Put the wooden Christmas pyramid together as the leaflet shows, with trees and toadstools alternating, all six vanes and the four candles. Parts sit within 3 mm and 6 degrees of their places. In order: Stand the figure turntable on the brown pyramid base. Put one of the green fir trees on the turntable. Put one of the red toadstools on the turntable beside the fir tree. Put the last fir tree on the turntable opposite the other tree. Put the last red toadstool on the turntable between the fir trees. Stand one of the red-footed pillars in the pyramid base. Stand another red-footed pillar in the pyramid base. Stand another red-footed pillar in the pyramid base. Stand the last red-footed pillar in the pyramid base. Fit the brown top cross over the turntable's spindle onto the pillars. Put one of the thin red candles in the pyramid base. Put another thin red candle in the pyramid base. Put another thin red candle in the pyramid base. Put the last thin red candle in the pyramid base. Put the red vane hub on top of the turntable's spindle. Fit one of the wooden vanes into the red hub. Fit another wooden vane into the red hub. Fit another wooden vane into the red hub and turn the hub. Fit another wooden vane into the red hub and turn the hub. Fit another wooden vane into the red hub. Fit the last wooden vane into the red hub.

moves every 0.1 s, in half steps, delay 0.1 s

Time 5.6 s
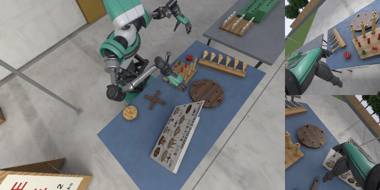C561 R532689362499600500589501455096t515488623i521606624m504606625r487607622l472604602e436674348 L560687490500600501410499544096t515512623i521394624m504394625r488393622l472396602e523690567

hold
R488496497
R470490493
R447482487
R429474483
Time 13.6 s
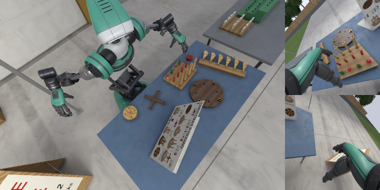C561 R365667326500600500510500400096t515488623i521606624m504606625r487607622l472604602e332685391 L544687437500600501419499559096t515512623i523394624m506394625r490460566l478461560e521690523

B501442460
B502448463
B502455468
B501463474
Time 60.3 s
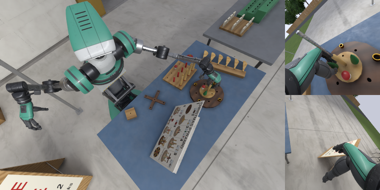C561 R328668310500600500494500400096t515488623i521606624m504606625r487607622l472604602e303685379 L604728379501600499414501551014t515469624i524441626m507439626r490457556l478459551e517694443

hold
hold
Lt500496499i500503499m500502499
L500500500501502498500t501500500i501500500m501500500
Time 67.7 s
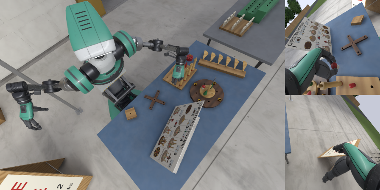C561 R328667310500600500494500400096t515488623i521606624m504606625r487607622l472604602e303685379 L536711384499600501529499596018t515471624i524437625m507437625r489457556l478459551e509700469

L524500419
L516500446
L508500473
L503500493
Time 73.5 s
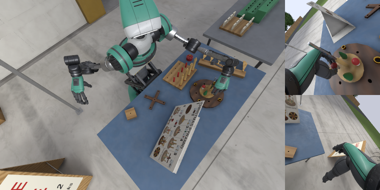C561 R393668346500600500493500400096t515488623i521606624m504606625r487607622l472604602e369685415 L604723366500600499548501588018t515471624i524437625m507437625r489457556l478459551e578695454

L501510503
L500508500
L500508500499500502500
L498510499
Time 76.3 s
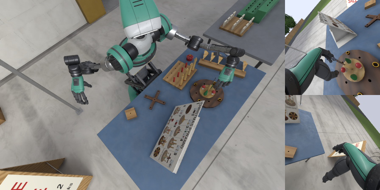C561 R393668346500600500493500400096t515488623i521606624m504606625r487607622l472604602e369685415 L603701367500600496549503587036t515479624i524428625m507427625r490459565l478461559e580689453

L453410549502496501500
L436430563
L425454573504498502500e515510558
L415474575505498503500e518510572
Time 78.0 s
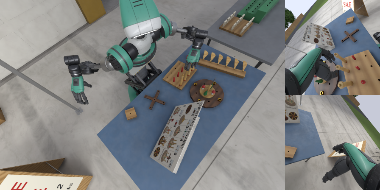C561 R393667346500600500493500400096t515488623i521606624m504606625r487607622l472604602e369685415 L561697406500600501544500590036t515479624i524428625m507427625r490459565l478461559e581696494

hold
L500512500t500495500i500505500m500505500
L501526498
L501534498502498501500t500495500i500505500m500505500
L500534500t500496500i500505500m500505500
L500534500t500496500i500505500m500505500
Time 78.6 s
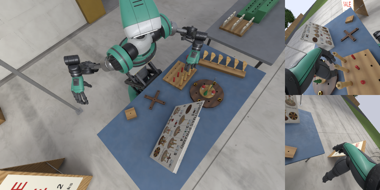C561 R393668346500600500493500400096t515488623i521606624m504606625r487607622l472604602e369685415 L561702406499600501543499590025t515473624i524433625m506433625r490459565l478461559e580698496

L500532500t500496500i500505500m500505500
L500520500t500496500i500505500m500505500
Lt500496500i500505500m500505500
Lt500498500i500501500m500501500
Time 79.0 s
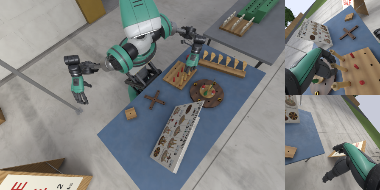C561 R393667346500600500493500400096t515488623i521606624m504606625r487607622l472604602e369685415 L561707406499600501543499590016t515470625i524439626m507439626r490459565l478461559e578699498

Lt500494498i499502499m500502499l501500499
Lt501489496i499504498m500503497r500500497l501500497
Lt501488496i499505498m499505497
Li499506498m499506498r500500497l501500497
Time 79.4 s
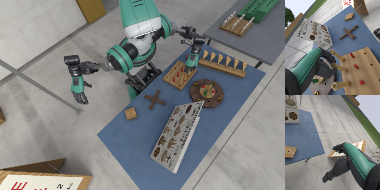C561 R393668346500600500493500400096t515488623i521606624m504606625r487607622l472604602e369685415 L561707406499600501543499590014t515468624i524439625m507439625r490459564l479461557e578699498

Lr500500497l501499498
Ll500500498
L500492500r500500497l500500498
L500480500
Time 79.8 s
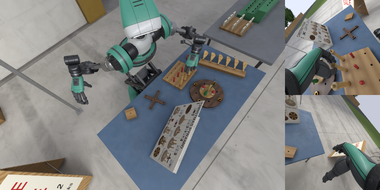C561 R393668346500600500493500400096t515488623i521606624m504606625r487607622l472604602e369685415 L561707406499600501543499590013t515468624i524439625m506440625r490460560l479460554e578699498

L504468500r500499497l500499498
L512462497
L535462492500498500500
L566464482500496500500r500499498l500499499
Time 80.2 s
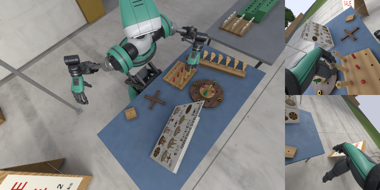C561 R393667346500600500493500400096t515488623i521606624m504606625r487607622l472604602e369685415 L562701405499600501543499590013t515468624i524439625m506440625r490459557l478460552e580698496

L590468476500494500500
L600472473500492500500
L603476473500490500500
L605476473501490498500
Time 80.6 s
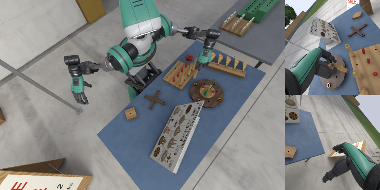C561 R393668346500600500493500400096t515488623i521606624m504606625r487607622l472604602e369685415 L580695401499600501539499592013t515468624i524439625m506440625r490458556l478459551e583694490

L604478471501490498500
L604482466499490497500
L596490454499490497500
L585500436499490497500
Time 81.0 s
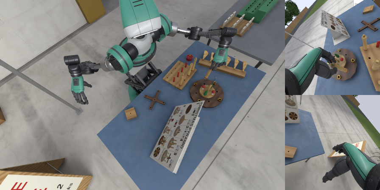C561 R393667346500600500493500400096t515488623i521606624m504606625r487607622l472604602e369685415 L603691393498600502532499595013t515468624i524439625m506440625r490458556l478459551e586688477

L570512420499492497500
L557526410499492497500
L541534420499492497500
L527542442t500490497i499506498r500499500
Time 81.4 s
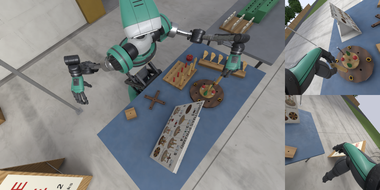C561 R393668346500600500493500400096t515488623i521606624m504606625r487607622l472604602e369685415 L614694379498600502528499596013t515468624i524439625m506440625r490458556l478459551e586683465

L515536467
L508524484
L505510494
L502504496
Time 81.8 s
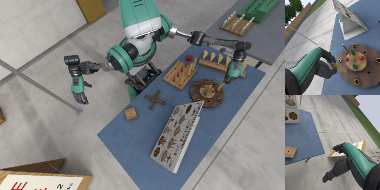C561 R393667346500600500493500400096t515488623i521606624m504606625r487607622l472604602e369685415 L617700373499600501526499597013t515468624i524440625m506440625r490457556l478459551e584683458

hold
hold
hold
hold
L499500502498500499500
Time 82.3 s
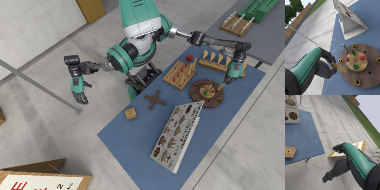C561 R393668346500600500493500400096t515488623i521606624m504606625r487607622l472604602e369685415 L617701372499600501526499597013t515468624i524440625m506440625r490457556l478459551e584683458

L496504500496500498500
L496506500495500497500
L498506499
L500508500
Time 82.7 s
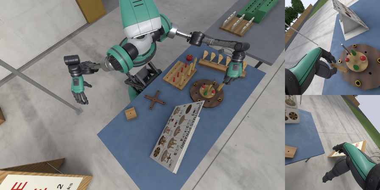C561 R393668346500600500493500400096t515488623i521606624m504606625r487607622l472604602e369685415 L617702372500600499526501597013t515468624i524440625m506440625r490457556l478459551e584685460

L498510499
L498510499
L500510500
L502512501
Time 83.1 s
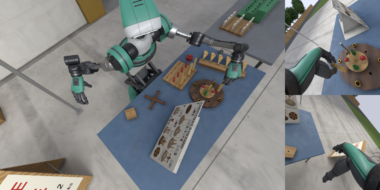C561 R393668346500600500493500400096t515488623i521606624m504606625r487607622l472604602e369685415 L617703372500600499526501597013t515468624i524440625m506440625r490457556l478459551e584686460

L500512500
L500510500
L500506500
hold
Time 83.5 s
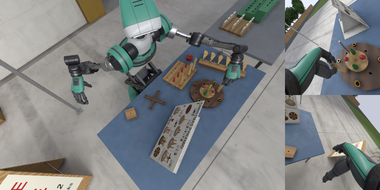C561 R393668346500600500493500400096t515488623i521606624m504606625r487607622l472604602e369685415 L617706372500600499526501597013t515468624i524440625m506440625r490457556l478459551e583687460

hold
Lt499491497
L500500500500502500500t500496499i499503499m500503499
Lt501500500i500499500m500499500
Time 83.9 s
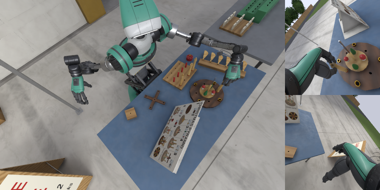C561 R393668346500600500493500400096t515488623i521606624m504606625r487607622l472604602e369685415 L617706372500600499526501596014t514469624i524440625m506440625r490457556l478459551e583687460

L498500499500502500500t501501500
Lt500501500i500498500m500498500
Lt500502500i500498500m500498500
Lt500503500i500497500m500497500
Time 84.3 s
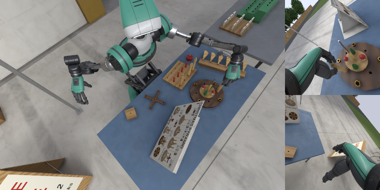C561 R393668346500600500493500400096t515488623i521606624m504606625r487607622l472604602e369685415 L617706372500600499527501596018t515471624i524437625m506437625r490457556l478459551e583687460

Lt500506500i500493500m500493500r500501504l500501503
hold
Lr500503504l501502504
Lr500501505l501501504
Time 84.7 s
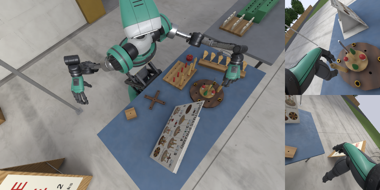C561 R393668346500600500493500400096t515488623i521606624m504606625r487607622l472604602e369685415 L617706372500600499527501596030t515476624i524431625m506431625r490458560l478460554e583687460

L500488500t500503500i500497500m501497500r500501505l501501504
L500468500r500499503l500500503
L496446505500502500500r500500502
L488434512500504500500l500500501
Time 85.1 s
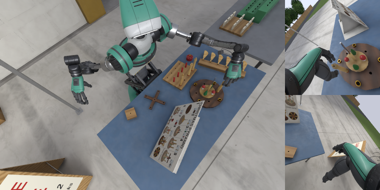C561 R393667346500600500493500400096t515488623i521606624m504606625r487607622l472604602e369685415 L617702372500600499527501596035t515478624i524428625m507428626r490459565l479461559e584686460

L473426525500508500500
L455422541502512501500
L435430550502516501500
L419444551502518501500
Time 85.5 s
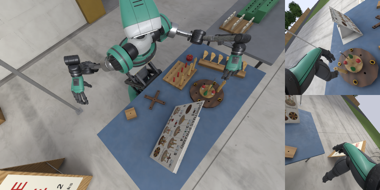C561 R393668346500600500493500400096t515488623i521606624m504606625r487607622l472604602e369685415 L608686379501600499535501594036t515479624i524428625m507428626r490460566l479461559e586682463

L405466544502518501500e505512533
L397484538503520503500
L391500531503520503500
L389510526503520503500
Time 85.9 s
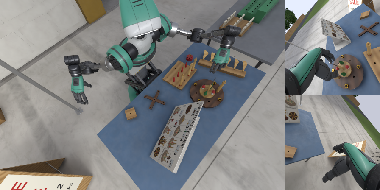C561 R393668346500600500493500400096t515488623i521606624m504606625r487607622l472604602e369685415 L589681387500600499546500589036t515479624i524428625m507428626r490460566l479461559e586686469

L388518523502520501500
L389522522502520501500
L391528522501520503500
L391534521503518503500
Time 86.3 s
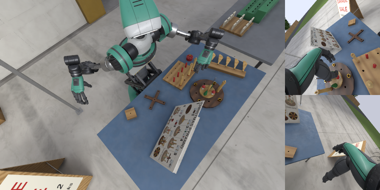C561 R393668346500600500493500400096t515488623i521606624m504606625r487607622l472604602e369685415 L569685391501600500556500583036t515479624i524428625m507428626r490460566l479461559e584690471

L406544518503516503500
L430552514501512503500
L456548509499508502500
L479532503
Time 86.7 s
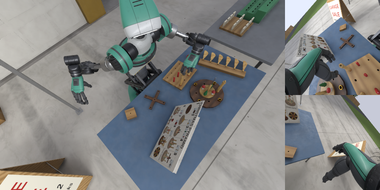C561 R393668346500600500493500400096t515488623i521606624m504606625r487607622l472604602e369685415 L553694394500600501564500577036t515479624i524428625m507428626r490460566l479461559e582697473

L491514500502502501500
hold
hold
hold
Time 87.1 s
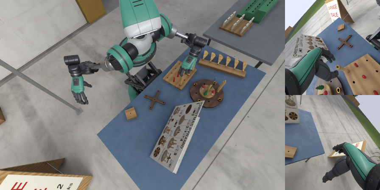C561 R393667346500600500493500400096t515488623i521606624m504606625r487607622l472604602e369685415 L551697394499600502565499576036t515479624i524428625m507428626r490460566l479461559e581699474

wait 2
L500518500498500499500t500496500i500505500m500506500
L501538498
L502552501t500496500i500505500m500506499
L500548500t500497500i500505500m500506499
L500530500t500497500i500505500m500505500
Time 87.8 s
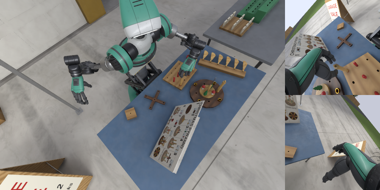C561 R393668346500600500493500400096t515488623i521606624m504606625r487607622l472604602e369685415 L551703394500600501565500576027t515475624i524433625m507434625r490460566l479461559e579702477

Lt500497500i500505500m500504500
L500500500t500497500i500505500m500504500
Lt500497500i500505500m500505500
Lt500496500i500505500
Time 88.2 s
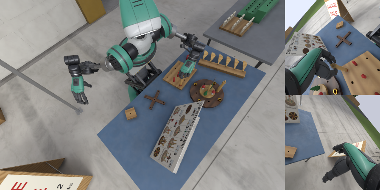C561 R393668346500600500493500400096t515488623i521606624m504606625r487607622l472604602e369685415 L551707394500600501565500576018t515472624i524439625m507439625r490460566l479461559e578703479

Lt500499500i500501500m499500500
Lt500494499i499502499m499501499
Lt501490497i499503498m499504498r500500497l500500498
Lt501490497i499504498l501500497
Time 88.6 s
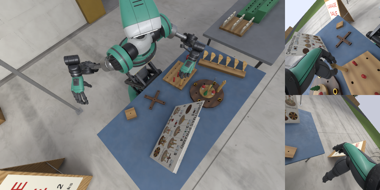C561 R393668346500600500493500400096t515488623i521606624m504606625r487607622l472604602e369685415 L551707394500600501565500576015t515471624i524441626m506441625r490460566l479461559e578703479

Lt501493498m500504498r500500497
Lr500500497l501499497
L500492500t500494499i499504499
L500480500m500503499r500500497l500500498
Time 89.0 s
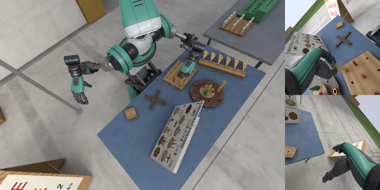C561 R393668346500600500493500400096t515488623i521606624m504606625r487607622l472604602e369685415 L551707394500600501565500576014t516470624i524441625m506441625r491460561l479460555e578703479

L501466498r500500497l500500498
L504460495500498500500
L515454478500494500500
L531452452500490500500t500493498r499499499l500499499
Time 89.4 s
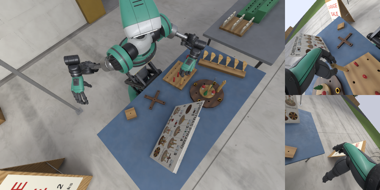C561 R393667346500600500493500400096t515488623i521606624m504606625r487607622l472604602e369685415 L552699392500600501564500577014t515471624i524441625m506441625r491460558l479460553e580700474

L543452430500486500500
L551458418498482499500
L558466417498480499500t500491498i499505499m500504498r500499499l500499499
L566474418498478499500t500490498m500505498
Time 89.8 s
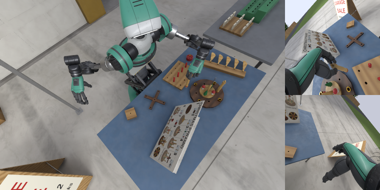C561 R393668346500600500493500400096t515488623i521606624m504606625r487607622l472604602e369685415 L560691379500600501556500583014t515470624i524441625m506441625r490459558l479459552e581695464

L575482424498478499500t501490497i499505498r500499499l500499499
L582490432498478499500r500499499
L588496439498478499500i499505498
L594502444498480499500r500499499
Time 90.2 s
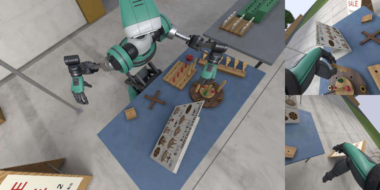C561 R393668346500600500493500400096t515488623i521606624m504606625r487607622l472604602e369685415 L575688365499600501544500590014t515470624i524441625m506441625r490458556l478458551e581687454

L594514449499480497500
L590530453499480497500
L570546462497484497500
L546554477496488498500
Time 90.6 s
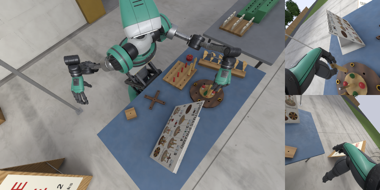C561 R393668346500600500493500400096t515488623i521606624m504606625r487607622l472604602e369685415 L593692355499600501531499595014t515470624i524441625m506441625r490457556l478458551e580681447

L522546490498492499500
L508528497
L503514499
L500506500499498497500
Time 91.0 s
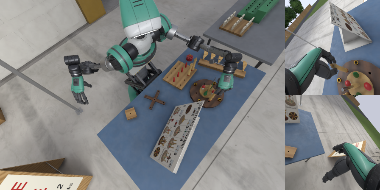C561 R393667346500600500493500400096t515488623i521606624m504606625r487607622l472604602e369685415 L597700353499600500527500596014t515470624i524441625m506441625r490457556l478458551e579683446

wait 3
L500500500
hold
hold
L500500500
L499504497501500503500
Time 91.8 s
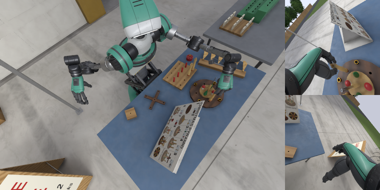C561 R393668346500600500493500400096t515488623i521606624m504606625r487607622l472604602e369685415 L597700353500600500526500596014t515470624i524441625m506441625r490457556l478458551e579684447

L499508497
L498508499
L500508500
L502508501
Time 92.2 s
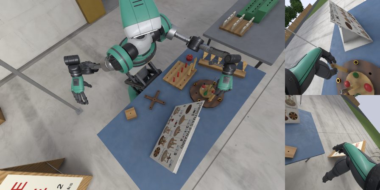C561 R393668346500600500493500400096t515488623i521606624m504606625r487607622l472604602e369685415 L597702352499600500526500596014t515470624i524441625m506441625r490457556l478458551e578684446

L500512500
L499512502
L499512502
L500510500
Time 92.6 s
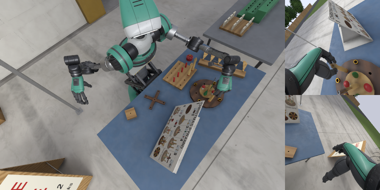C561 R393668346500600500493500400096t515488623i521606624m504606625r487607622l472604602e369685415 L597704352499600501526500596014t515470624i524441625m506441625r490457556l478458551e578685447

L500510500
L500506500
hold
L500500500
